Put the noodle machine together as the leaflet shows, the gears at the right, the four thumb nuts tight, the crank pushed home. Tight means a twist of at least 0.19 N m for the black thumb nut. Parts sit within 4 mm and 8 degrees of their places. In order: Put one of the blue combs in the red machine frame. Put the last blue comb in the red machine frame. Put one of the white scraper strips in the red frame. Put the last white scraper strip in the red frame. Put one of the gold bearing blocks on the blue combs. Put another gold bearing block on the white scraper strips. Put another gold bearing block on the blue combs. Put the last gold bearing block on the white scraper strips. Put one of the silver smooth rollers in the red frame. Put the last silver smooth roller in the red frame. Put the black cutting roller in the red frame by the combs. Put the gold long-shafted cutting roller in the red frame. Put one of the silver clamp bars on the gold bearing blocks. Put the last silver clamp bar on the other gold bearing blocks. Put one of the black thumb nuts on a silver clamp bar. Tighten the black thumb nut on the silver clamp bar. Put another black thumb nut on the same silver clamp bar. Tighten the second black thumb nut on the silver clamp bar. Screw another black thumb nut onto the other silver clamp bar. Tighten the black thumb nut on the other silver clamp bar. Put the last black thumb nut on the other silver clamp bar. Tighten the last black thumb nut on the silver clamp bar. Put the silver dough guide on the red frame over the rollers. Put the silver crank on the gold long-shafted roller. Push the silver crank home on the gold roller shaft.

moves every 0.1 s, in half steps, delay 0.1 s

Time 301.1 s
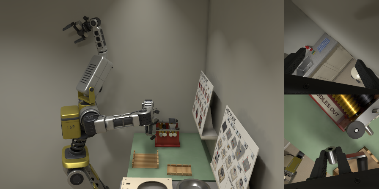C517 R509711713501600500587500451021e500654641 L374547753413542525549575545110e431596742

R577502449500446500500
R568522473500460500500
R553530491499474498500
R532526499499488498500
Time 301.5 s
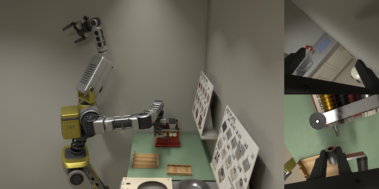C517 R524711701499600500600501490021e500655633 L374547753413542525549575545110e431596742

R513518502
hold
hold
R500500500
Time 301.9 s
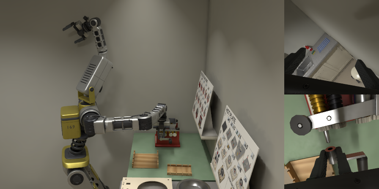C517 R528715701500600500600500496021e500657634 L374547753413542525549575545110e431596742

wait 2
R501500502
R500498504
R500498507
R501500509
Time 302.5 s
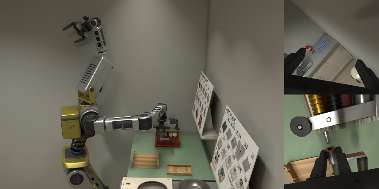C517 R528715702500600500600500496021e500658635 L374547753413542525549575545110e431596742

R500500512
R500500512499498498500
R502500511
R502500511500500500500
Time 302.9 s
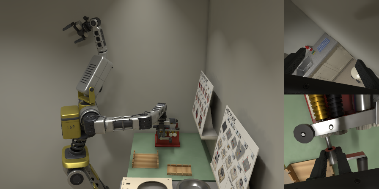C517 R528715704501600500600499496021e500658637 L374547753413542525549575545110e431596742

R499500510
R499498510
R502498511
R500500512
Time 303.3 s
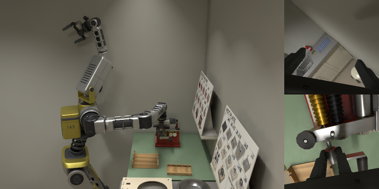C517 R529715706500600500600500496021e500658639 L374547753413542525549575545110e431596742

R499500510
R501500509
R502500511
R500500512
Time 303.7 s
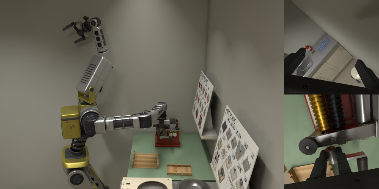C517 R529715709500600500600500496021e500658642 L374547753413542525549575545110e431596742

R499498510
R501498509
R501500509
R500500507
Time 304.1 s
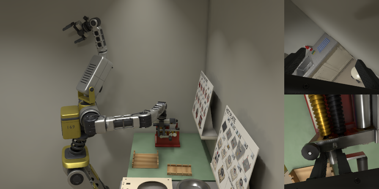C517 R529715711500600500600500496021e500658644 L374547753413542525549575545110e431596742

hold
hold
R500500500500500500500
hold
hold
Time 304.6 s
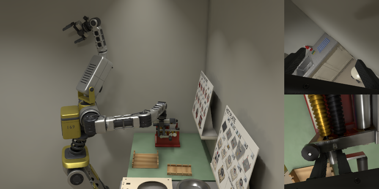C517 R529715711500600499600500496021e500658645 L374547753413542525549575545110e431596742

hold
R501500502500500500515
R501500502500500500512
hold
hold
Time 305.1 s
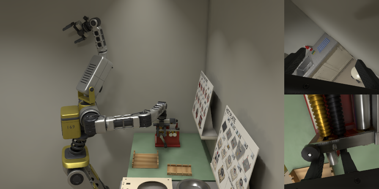C517 R529715711500600499600500496033e500658645 L374547753413542525549575545110e431596742

hold
hold
hold
hold
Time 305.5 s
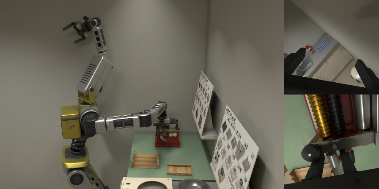C517 R529715711500600499600500496033e500658645 L374547753413542525549575545110e431596742

hold
hold
hold
hold
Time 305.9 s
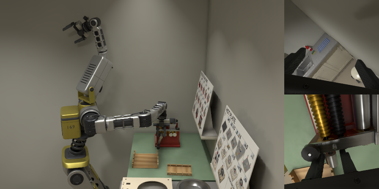C517 R529715711500600499600500496033e500658645 L374547753413542525549575545110e431596742

hold
hold
hold
hold
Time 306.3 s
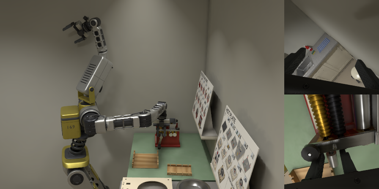C517 R529715711500600499600500496033e500658645 L374547753413542525549575545110e431596742

hold
hold
hold
R499500498
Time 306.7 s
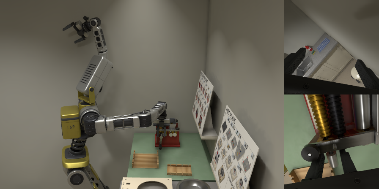C517 R529715711500600499600500496033e500658645 L374547753413542525549575545110e431596742

R499500494
R498500489502500499500
hold
hold
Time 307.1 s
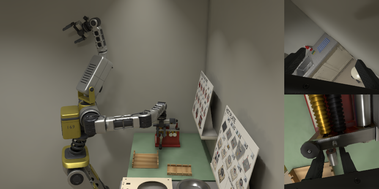C517 R529715709501600500600499496033e500658643 L374547753413542525549575545110e431596742

hold
R500500500500500500467
hold
hold
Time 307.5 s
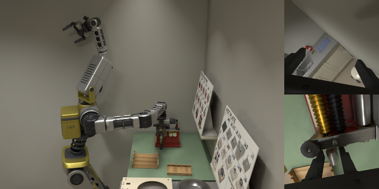C517 R529715709501600500600499496021e500658643 L374547753413542525549575545110e431596742

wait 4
R501500502
R500500504
R500500507
R499500510
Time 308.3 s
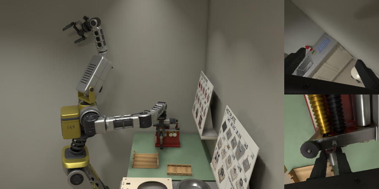C517 R529715710501600499600499496021e500658643 L374547753413542525549575545110e431596742

R500500512
R499500514
R500500516
R501500497
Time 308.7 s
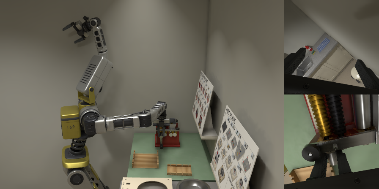C517 R529715711500600498600499496021e500658645 L374547753413542525549575545110e431596742

hold
R500500496500500500500
hold
hold
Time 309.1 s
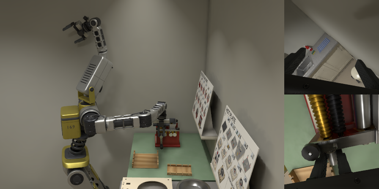C517 R529715711501600499600499496021e500658645 L374547753413542525549575545110e431596742

hold
R499500498503500501500
R500500496
hold
hold
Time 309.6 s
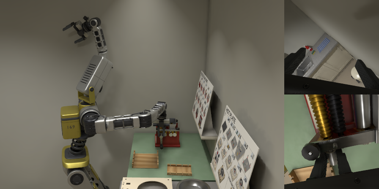C517 R529715711500600500600500496021e500658644 L374547753413542525549575545110e431596742

R500500496
R500500500
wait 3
R499500498500500500515
R499500498500500500513
hold
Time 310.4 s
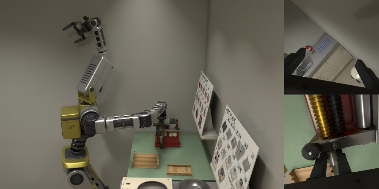C517 R529715711500600500600500496021e500658644 L374547753413542525549575545110e431596742

hold
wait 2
R500500500
hold
R500498500
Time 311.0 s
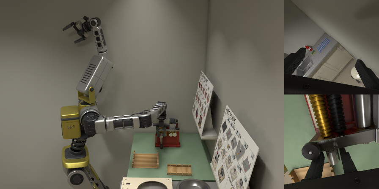C517 R529715710500600500600500496034e500658644 L374547753413542525549575545110e431596742

R501492497
R499482494
R496470493
R489458490500500500510
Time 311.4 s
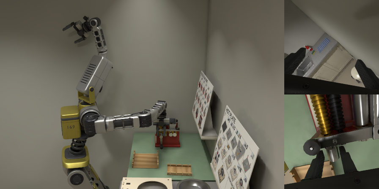C517 R528712710500600500600500496034e500657643 L374547753413542525549575545110e431596742

R475444482
R462434472500500500521
R453430461
R448430457500500500510
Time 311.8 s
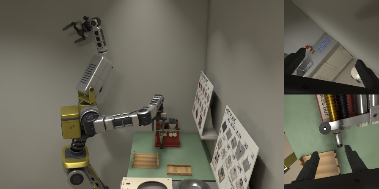C517 R522699705501600500600499496057e500651637 L374547753413542525549575545110e431596742

R449436458
R457448468499500503503
R472466477
R485482486
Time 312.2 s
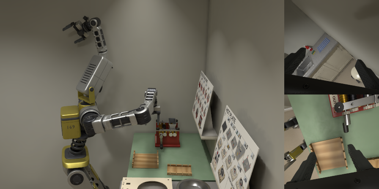C517 R512686697501600500600499496070e498644627 L374547753413542525549575545110e431596742

R492494495
hold
hold
hold
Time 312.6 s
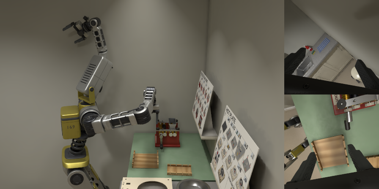C517 R510685696500600500600500496070e497643626 L374547753413542525549575545110e431596742

hold
R508512502500500500492
R520526506499500498466
R539550511
R553570515500500500474
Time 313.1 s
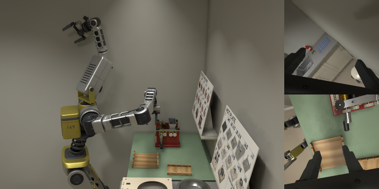C517 R513688696501600500600499496036e498645627 L374547753413542525549575545110e431596742

R560584518500500500500
R558590519500500500491
R543578514
R527560507499500498500
